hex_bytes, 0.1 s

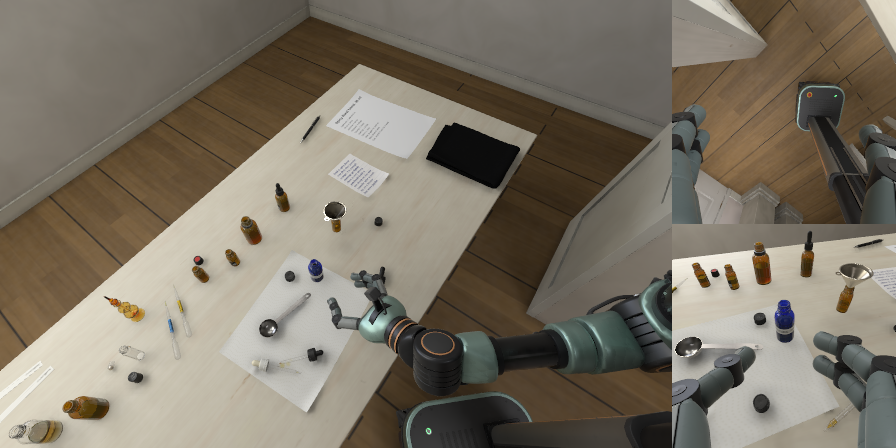R -8 650 244, -57 50 65, 75 -2 67, 50, tips 0 -34 146, 12 33 146, -12 33 147. L 65 259 -503, 0 100 0, -13 0 99, 126, tips 0 75 145, 12 -74 147, -12 -74 147. Camera 761, -4 85 53, 100 5 0

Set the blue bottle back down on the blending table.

done
